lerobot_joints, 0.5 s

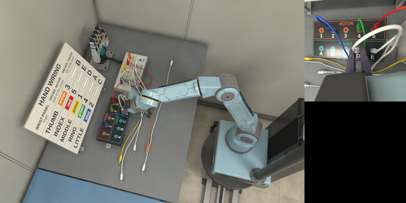R joints 9 27 26 83 -30 37 3, 706 101 85, 64 13 -76, 20 -98 0, 10. Torso joints 237. Base. Camera 468 594 1296, 9 -43 -90, -97 -23 1
{"j1.pos": 8.7, "j2.pos": 27.3, "j3.pos": 25.9, "j4.pos": 83.2, "j5.pos": -30.3, "j6.pos": 37.4, "j7.pos": 3.0, "grip.pos": 14, "t1.pos": 236.9, "forward.pos": 0.0, "left.pos": 0.0, "turn_left.pos": 0.0}

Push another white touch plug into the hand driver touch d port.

{"j1.pos": 8.7, "j2.pos": 27.7, "j3.pos": 25.8, "j4.pos": 83.6, "j5.pos": -30.2, "j6.pos": 37.0, "j7.pos": 3.2, "grip.pos": 7, "t1.pos": 236.9, "forward.pos": 0.0, "left.pos": 0.0, "turn_left.pos": 0.0}
